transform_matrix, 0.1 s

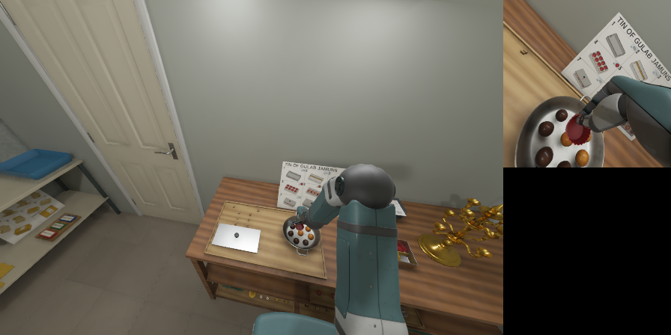R 574 58 118, 5 1 -100, 100 7 5, 0, tips 15 39 124, 17 51 125, 7 44 67. Base. Camera 24 191 890, 76 16 -63, 21 -98 0
matrix: -0.073 0.996 0.048 0.574 0.997 0.073 0.010 0.058 0.007 0.048 -0.999 0.118; gripper: 0.000; thumb: 0.015 0.039 0.124; index: 0.017 0.051 0.125; middle: 0.007 0.044 0.067
base: 0.000 0.000 0.000

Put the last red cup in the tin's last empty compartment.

matrix: 0.066 0.995 0.075 0.572 0.998 -0.066 -0.002 -0.017 0.003 0.075 -0.997 0.118; thumb: 0.016 0.045 0.122; index: 0.017 0.046 0.124
